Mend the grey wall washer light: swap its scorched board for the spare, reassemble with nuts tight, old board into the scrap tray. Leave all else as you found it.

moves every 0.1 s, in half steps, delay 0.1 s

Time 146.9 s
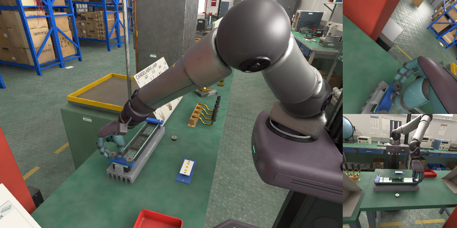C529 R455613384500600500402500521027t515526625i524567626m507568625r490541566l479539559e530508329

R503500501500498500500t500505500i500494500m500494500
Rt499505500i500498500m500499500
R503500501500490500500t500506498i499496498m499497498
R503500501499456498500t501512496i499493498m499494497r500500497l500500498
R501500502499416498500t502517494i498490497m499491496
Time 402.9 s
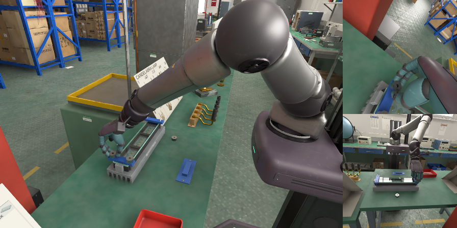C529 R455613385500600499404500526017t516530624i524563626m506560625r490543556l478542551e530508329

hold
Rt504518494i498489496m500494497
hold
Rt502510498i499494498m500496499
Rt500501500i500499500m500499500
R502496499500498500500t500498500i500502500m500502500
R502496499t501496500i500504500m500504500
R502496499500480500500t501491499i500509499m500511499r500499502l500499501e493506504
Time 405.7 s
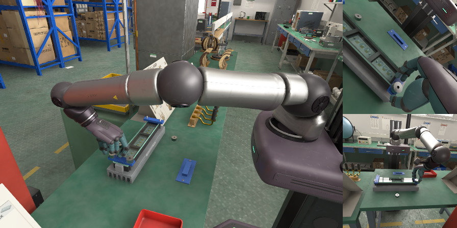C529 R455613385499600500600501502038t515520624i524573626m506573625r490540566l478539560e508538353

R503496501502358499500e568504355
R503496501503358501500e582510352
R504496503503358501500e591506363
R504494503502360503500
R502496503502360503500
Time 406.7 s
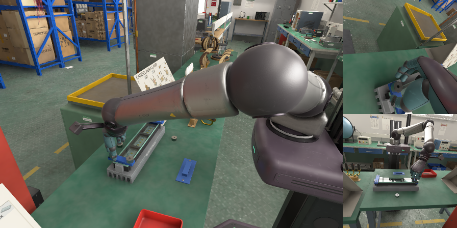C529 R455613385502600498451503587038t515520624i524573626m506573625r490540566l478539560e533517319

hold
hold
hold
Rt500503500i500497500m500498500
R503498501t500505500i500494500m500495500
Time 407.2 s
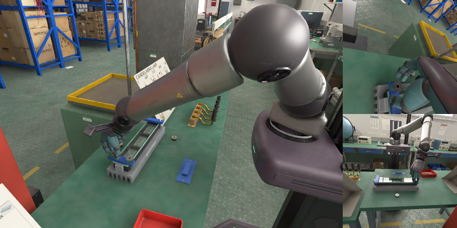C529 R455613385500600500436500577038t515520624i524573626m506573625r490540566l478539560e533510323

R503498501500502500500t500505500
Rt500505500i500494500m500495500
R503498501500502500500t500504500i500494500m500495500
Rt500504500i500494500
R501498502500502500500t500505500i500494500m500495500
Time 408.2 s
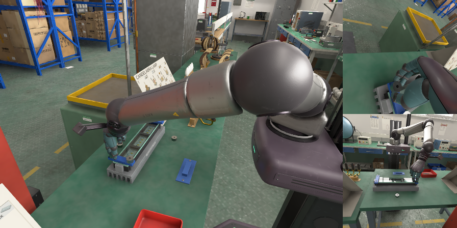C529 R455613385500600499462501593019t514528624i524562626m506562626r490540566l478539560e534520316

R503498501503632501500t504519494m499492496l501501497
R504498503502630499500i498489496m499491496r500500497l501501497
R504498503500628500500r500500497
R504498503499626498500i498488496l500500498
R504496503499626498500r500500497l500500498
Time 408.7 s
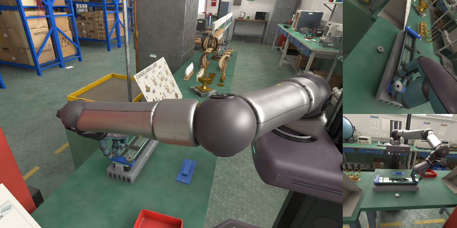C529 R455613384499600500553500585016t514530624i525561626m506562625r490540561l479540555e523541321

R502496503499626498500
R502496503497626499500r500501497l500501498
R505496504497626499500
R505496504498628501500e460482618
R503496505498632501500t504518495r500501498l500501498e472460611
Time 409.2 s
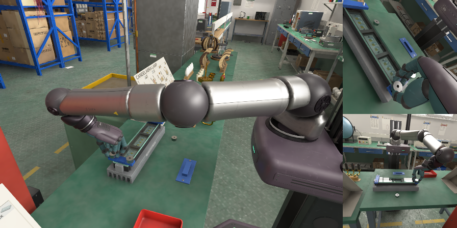C529 R455613384500600501600500509016t514530624i525561626m506561625r490541558l478541553e509544346

R502496504496634502500
R502496504496636502500
R502496504496636502500t506519495i498490497m500493497r500502499
R502496504498636501500
R502496504498636501500
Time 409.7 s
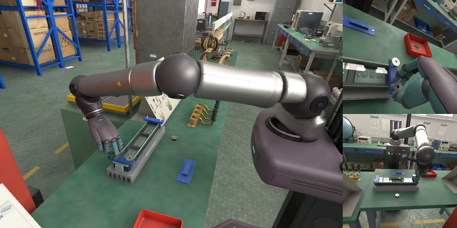C529 R455613384500600501563501422016t514530624i525561626m506561625r490543556l478542551e506535361

R504496503498636501500
R504496503498634501500
R504498503498630501500
R504498503499626503500
R504498503501624502500
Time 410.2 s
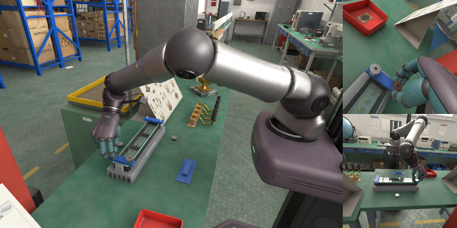C529 R455613384501600500471500404016t515530625i525561626m506561625r490543555l478542551e511521357

R504498503501622502500
R504498503501622502500e549458427
R505498502501622502500
R505498502501622502500e556474416
R505498502500624500500
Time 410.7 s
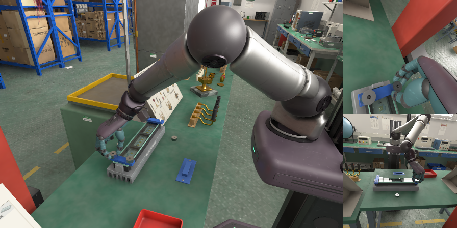C529 R455613385501600500407500463016t515530625i525561626m506561625r490543555l478542551e520511343

R505498502501620502500e556480428
R503496501501588502500i497488496
R503496501502550503500
hold
hold
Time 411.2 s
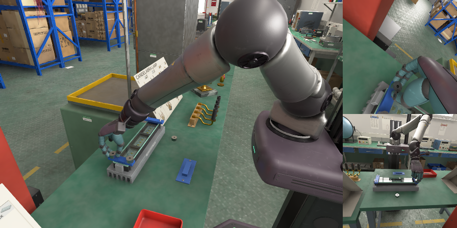C529 R455613385500600499404500527016t515530625i524561626m506561625r490543555l478542551e529507331

hold
hold
R503496501502498499500t502510497i499493498m500496498
Rt500501500i500499500m500499500
Rt500498500i500502500m500502500
R503496501500492500500t500496500i500504500m500504500
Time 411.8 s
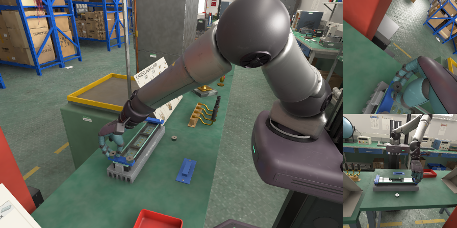C529 R455613385500600500404500527018t515529625i525562626m506562625r490543555l478542551e530507330

R504496500499458498500t500492499i500511499m500510499r500499502l500499501e484510516
R504496503499418498500t500491499i499512499m500512500r500498504l500499504
R502498504498390501500t500494499i499508499m500507500r500496505l500499503e447524561
R502496504499380503500t500498500i499502500r500498506l501499505
R504498503499378503500r500499504
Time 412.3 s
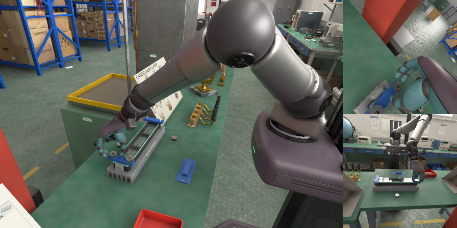C529 R455613384501600500401501490039t515520624i524574625m506574625r490541559l478541554e526508335

R504498503498378501500l500500503
R505498504497380499500t500501500r500500502l500500502
R505498504497380499500r500500502e453550572
R505498504497380499500r500500502
R505500504499380498500r500500502l500500501
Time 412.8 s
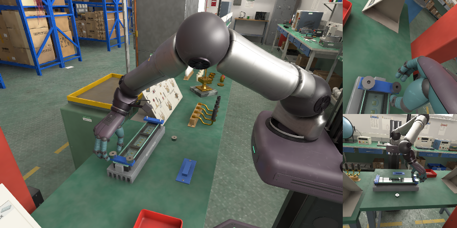C529 R455612384500600501445500416038t515520624i524573626m506573625r490540564l478540558e515515352

R505500504499376498500
R505500504499374498500
R504498503499372498500l501499501
R504498503499370498500
R504498503500370500500
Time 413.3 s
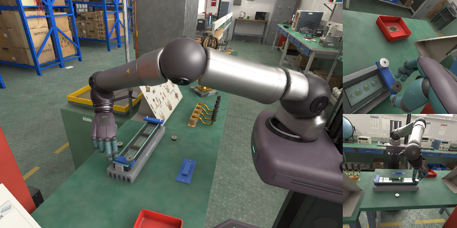C529 R455613385500600501534500406038t515520624i524573626m506573625r490540566l478540559e508528361

R503498501500370500500
R503498501500370500500
R502500499501370497500
R502500499502370499500
R502500499502370499500
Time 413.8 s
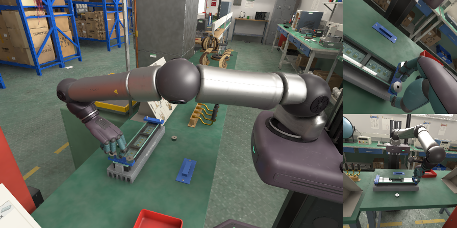C529 R455613385499600500597501474038t515520624i524573626m506573625r490540566l479539560e506538357

R503496498500368500500
R503496501502368499500e553486377
R503496501502368499500e570498365
R504498503502368499500e580512364
R504496503503368501500
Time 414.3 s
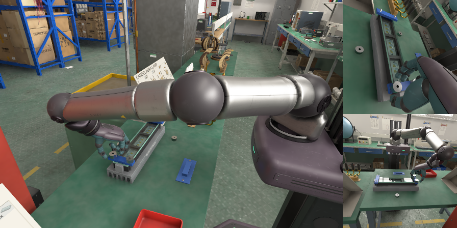C529 R455613384500600499576501565038t515520624i524573626m506573625r490540566l479539560e515537334

R504496503501368502500
R504496503502368503500e578460422
R504498503502370503500
R504498503502370503500
R505498502502376503500
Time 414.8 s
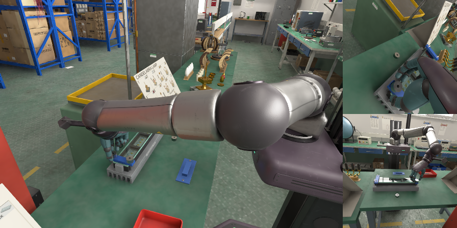C529 R455613384501600499489502599038t515520624i524573626m506573625r490540566l479539560e532531314

R506498503502412503500
hold
hold
hold
R503498501
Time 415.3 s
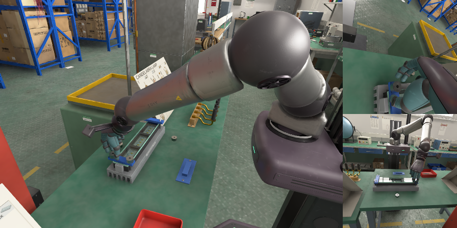C529 R455613385501600500436500577038t515520624i524573626m506573625r490540566l479539560e534511322

hold
Rt500505500i500494499m500496500
hold
Ri500495500m500496500
Rt500504500i500496500m500496500
R503498501501502502500m500496500
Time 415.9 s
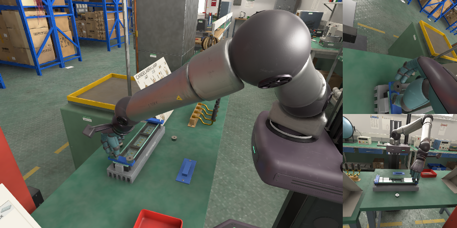C529 R455613385500600500436500577029t515525624i524568625m506569625r490540566l479539560e534511322

Rt500504500i500495500m500496500
R503498501500502500500t500504500m500496500
Rt500504500i500496500m500496500
R504498503498524501500t500499500i500501500m500496500
R504500503498562501500i500501500m500496500
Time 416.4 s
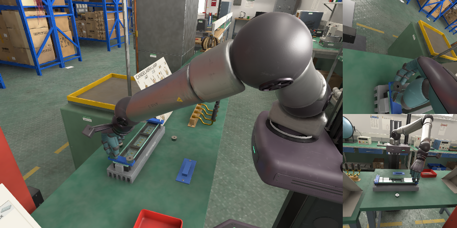C529 R455613385500600500437500578020t515528625i524563626m506564625r490540566l479539560e534512321

R503498501500600500500t500505499i500497500m500500499
R501498497502622499500t501510498i499494499m500498499r500501498l500501498
R500498500502630499500t501514497i499493498m500497498r500500497l501500497
R503498501502632499500t502511497m500494498
R504498503502630499500t503511497i499493498m500493497r500500497l501500497
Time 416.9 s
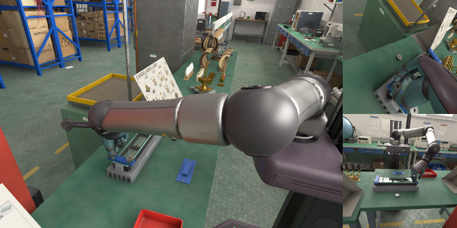C529 R455613384499600499499501600018t514530624i524562626m506563625r490540565l479540558e531536313

R504498503502630499500r500500497
R504498503500628500500l500500498
R502496503500628500500m500494498r500500497l500500498
R502496503497628499500
R502496503497628499500r499500497l500501498
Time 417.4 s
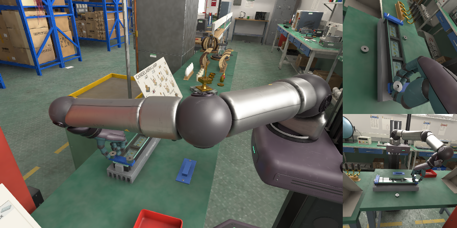C529 R455613384499600502581500559017t514530624i524562626m506562625r491540561l479539555e515544332

R503496505497628499500e455482630
R503496505497630499500e470464619
R502496504496632502500t503512497r500501499l500501498
R502496504496634502500
R504496503498636501500
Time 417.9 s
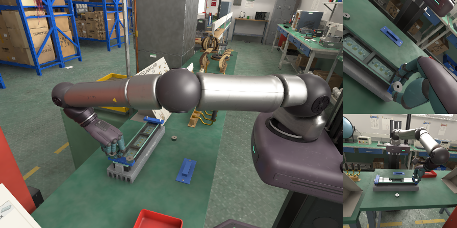C529 R455613384500600502595500469017t514529624i524561625m506562625r490540558l479541552e506541357

R502496504498636501500t504512497i499495498r500501499l500501499
R502496504498636501500
R502496504498636501500
R504496503498634501500t504512497r500502499
R504496503499632503500
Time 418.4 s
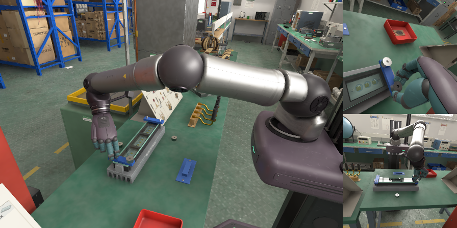C529 R455613384501600501527500404017t514529624i524562625m506562625r490541556l478542551e508529360

R504496503499630503500
R504496503499628503500
R504496503498626501500
R504496503500626500500e549456423
R504496503500624500500
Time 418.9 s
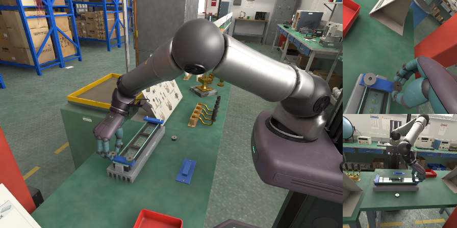C529 R455613385501600499438500422017t514529624i524562625m506562625r490543556l478542550e515516350

R504496503501624502500
R504496503501622502500e560476414
R504498503503618501500t506512497
R504496503503608501500e552484437
R505498502503594501500t509512497e542490452
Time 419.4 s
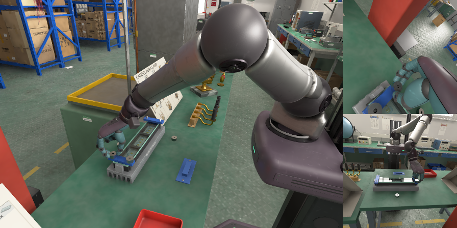C529 R455613385501600499400501499017t511530624i524562625m507563625r490543556l478542550e526510333

R504498500501580502500e532498462
R503498501501566502500
R502496504501550502500m499492497
R503496505503530501500t503510498
R504496507503516501500
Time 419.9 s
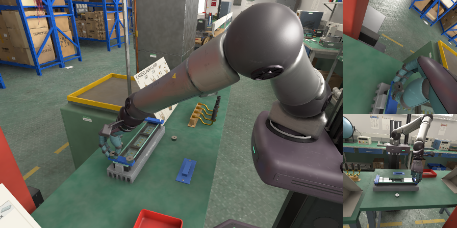C529 R455613384500600498415501553016t517531624i524561625m507564626r490543556l478542550e533510324

hold
R506498506
Rt502510497m500490496
Rt501508497i499497499m500492497
Rt501503499i500499500m500497499
Rt500499500i500501500m499501500
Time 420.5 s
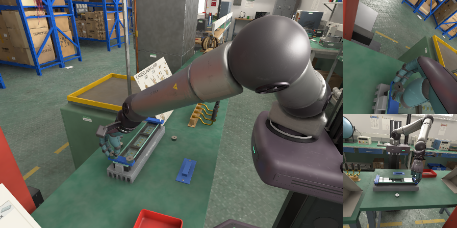C529 R455613384500600499419500559017t517530624i524560625m507564626r490543556l478542550e534513321

Rt500497500i500503500m499503500
Rt500495500i500505500m500505500
Rt499490500i500511500m500509500r500499502l500499501
Rt499492500i499511500m500506500r500498506l501498505
Rt499496500i499507500r500499505l500498504
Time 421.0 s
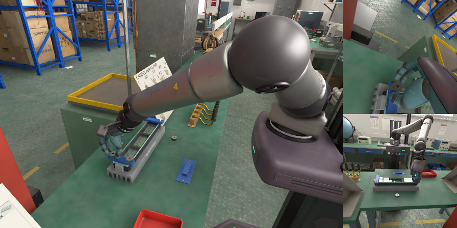C529 R455613385500600499419500559033t516523624i525569625m506571626r490542557l478541551e534513321

Rr500499503l501498506
Ri500499500r500498504l500499504
Rl501500504
Rl500500502
R503498501500498500500r500500502l500500502
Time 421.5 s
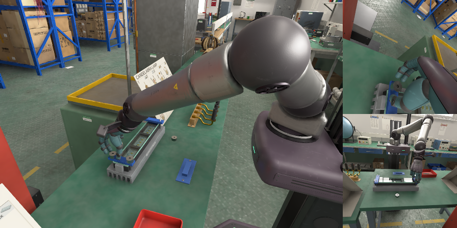C529 R455613385500600500419500559037t516521624i524573625m506573626r490539564l479539558e534513321

Rl500500501
R501496502
R502476503r500501501
R501456506500496500500
R502458515500482500500e501434552
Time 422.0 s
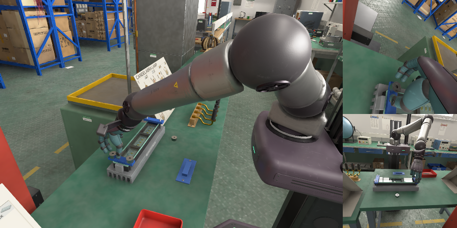C529 R455611385500600500419500558037t516521624i524573625m506573626r491540566l479539560e534512321

R501476527500466500500e485408604
R499490539500454500500e474420617
R498500547500446500500e466470583
R496512555500428500500e448518563
R495524565499412503500e429536583
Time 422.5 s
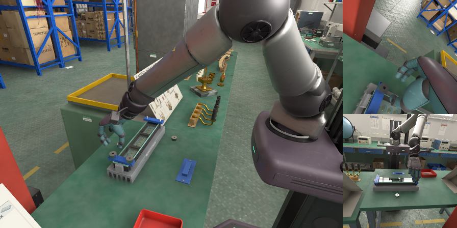C529 R455607390501600499407501538037t516521624i524573625m506573626r491540566l479539560e531499337

R492532580499398503500
R491536587499390503500
R492540589499386503500
R496542587498386501500
R498542588498388501500
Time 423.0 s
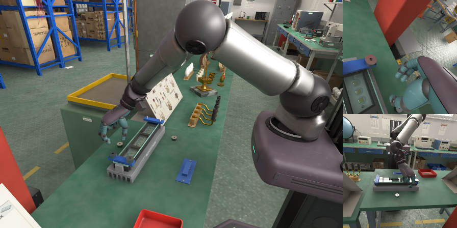C529 R452615408500600500409500459037t516521624i524573625m506573626r491540566l479539560e515509360

R501542584497392499500
R503546567497414499500
R503548546499442498500
R504538523500470500500
R503520510500486500500
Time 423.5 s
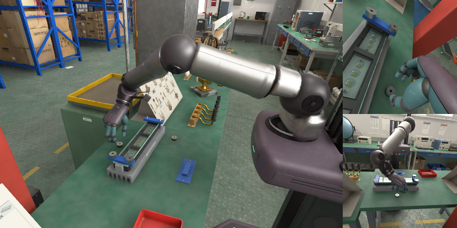C529 R451625422501600500452500412037t516521624i524573625m506573626r491540566l479539560e507529386

hold
hold
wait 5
R500498500
hold
hold
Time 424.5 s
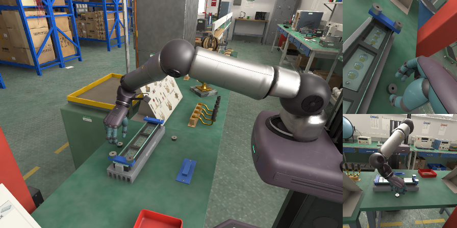C529 R451626422501600500455500411037t516521624i524573625m506573626r491540566l479539560e507532388

hold
R503512501
R504524500
R504532500
R502530499501500502500
R502520499
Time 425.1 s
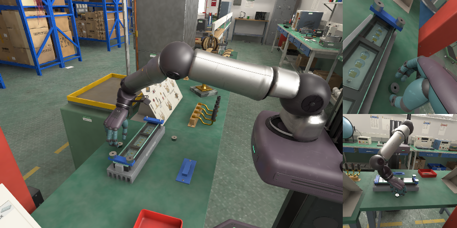C529 R451630422501600500455500411037t516521624i524573625m506573626r491540566l479539560e506534389

hold
hold
R503500501
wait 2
Rt499505500i500496500m501495500
hold
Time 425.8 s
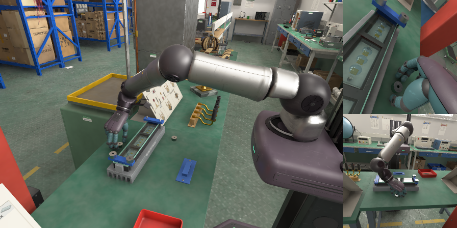C529 R451633422500600500455500411037t516521624i524573625m506573626r491540566l479539560e506536389

Rt500505500i500496500m500494500
Rt500504500i500496500m500494500
Rt500504500i500496500m500494500
Rt500504500i500496500m500494500
Rt500504500i500496500m500494499
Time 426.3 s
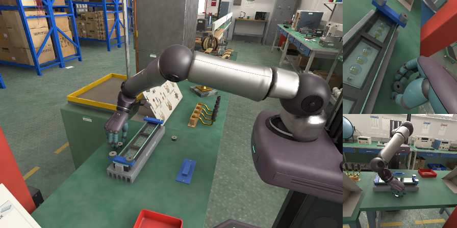C529 R451633422500600500455500411023t515527624i524567625m506564626r491540566l479539560e506536389

Rt500499500i500496500m500499499
Ri500496500
Ri500496500
Ri500495500
Rt500507499i500499500m500498500
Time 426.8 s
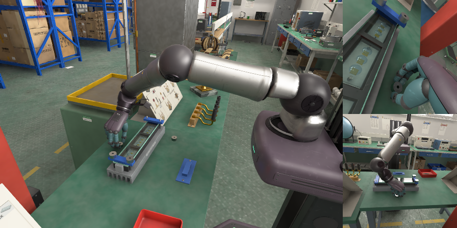C529 R451633422500600500455500411021t515526625i524561625m507563625r491540566l479539560e506536389

Rt501513497i499498498m500495498r499500497l500500498
Rt501511498i499499499m500496499l501500497
R505490504500498500500t501510497i499496498m499496498r500500497
R510474510500494500500t501511497i499494498m499495498r500500497l501501497
R523456526498484501500m499494497r500500497
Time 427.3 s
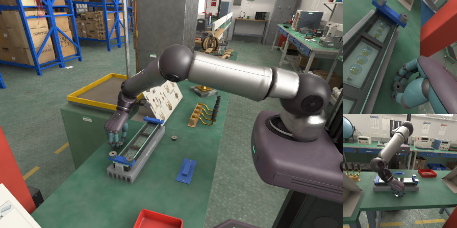C529 R451633422500600500455500411018t515529624i524562625m507562625r490540563l479539557e506536389

R544442546498472501500t501511497l500500498
R562430566500460500500m500494498r500500497l500500498
R573422578500452500500t501512497l500500498
R578420583500444500500t501514496i499493498m500494498r500501497l500501498
R579420584499434498500t501516496i499492498m500493497l500501498
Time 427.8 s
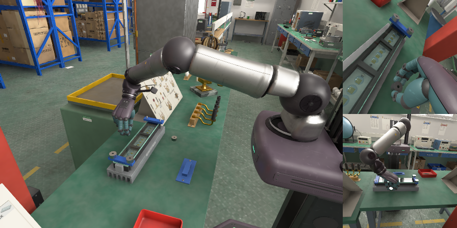C529 R460621432500600500475500403017t515529624i524561625m506562625r490540559l479540554e508531395

R570428578499420498500m500492497r500501498l500501498
R558442564499404498500t501516495r500501499
R542460543499392498500i498492497r500501499l500501499e505526529
R525476525501386497500e497526504
R513486511502382499500
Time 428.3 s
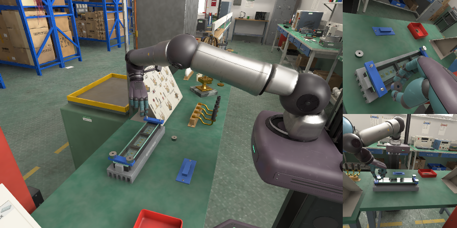C529 R474607447499600500535500406017t515530624i524561625m506562625r490541557l478541551e511531405

R506492503502382499500r499502499
R504494500499380498500
R503496501501380497500
R504496503501380497500
R505496502502380499500e485490374
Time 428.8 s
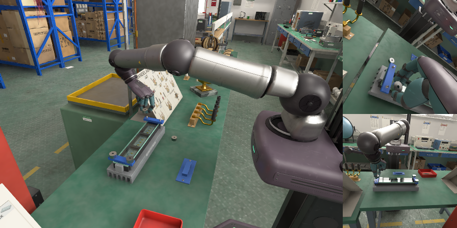C529 R475605449499600500594500466017t515530624i524561625m506562625r490543556l478542551e507533394

R505496502501382497500e491508356
R505494502502382499500e497524346
R504492503502380499500e507522352
R504492503503380501500e519500366
R505492504503380501500
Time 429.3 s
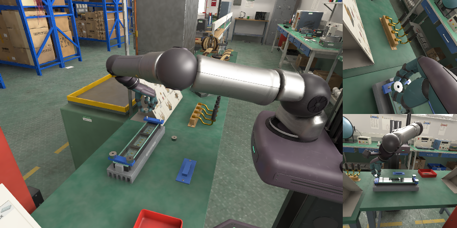C529 R476605450500600499587501549017t515530624i524561625m506562625r490543556l478542551e506534365

R506494503503380501500e532462409
R506496503504380500500
R506498503504382500500
R506510503504398500500
R505530502503426501500
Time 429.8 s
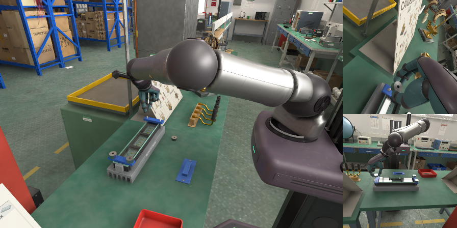C529 R477604451500600499518501598017t515530624i524561625m506562625r490543556l478542551e512523349

R503538501503456501500
R500528500501478502500
hold
Rt501510497i499495498m500494497
hold
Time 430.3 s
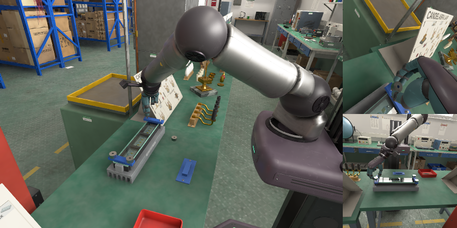C529 R477609451500600500483500598017t515530624i524561625m506562625r490543556l478542551e515511355

hold
R503504501i499495499
R503510501
R504516503
R503516501
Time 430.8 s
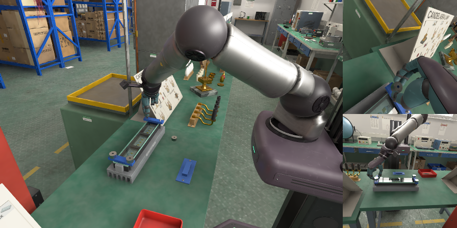C529 R477610451500600500483500598017t515529624i524561625m506561625r490543556l478542551e515512356

R503512501
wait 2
Rt501512497i499494498
Rt501511497
hold
R503500501500524500500
